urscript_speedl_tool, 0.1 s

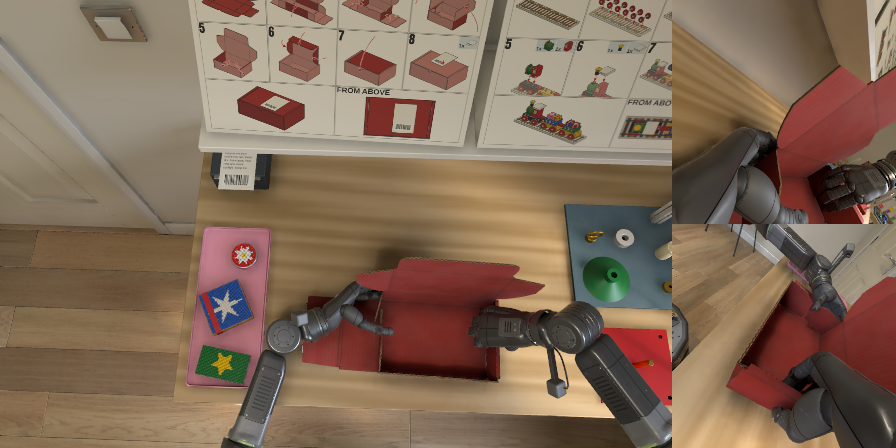R 304 1134 147, 8 100 0, -98 8 16, 3, tips 15 36 123, 21 53 123, 5 55 123, -13 57 121, -27 57 109. L 104 1101 206, 97 7 -25, -24 -10 -97, 74, tips 15 -4 125, 20 -93 125, 4 -92 125, -13 -91 121, -28 -90 109. Base. Camera 1163, -1 94 33, 100 1 0

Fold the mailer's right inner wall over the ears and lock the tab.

speedl(in_tool([0.000, 0.000, 0.000, 0.00, 0.00, 0.00]), a=5) # right
rq_move(255) # right
set_thumb([0.000, 0.000, 0.000]) # right
set_index([0.000, 0.000, 0.000]) # right
set_middle([0.000, 0.000, 0.000]) # right
set_ring([0.000, 0.000, 0.000]) # right
set_little([0.000, 0.000, 0.000]) # right
speedl(in_tool([0.026, 0.009, -0.018, -0.03, 0.07, -0.45]), a=5) # left
rq_move(47) # left
set_thumb([0.000, 0.000, 0.000]) # left
set_index([0.005, 0.021, 0.000]) # left
set_middle([0.000, 0.017, 0.000]) # left
set_ring([0.000, 0.000, 0.000]) # left
set_little([0.008, -0.022, -0.005]) # left
set_base([0.000, 0.000, 0.00])
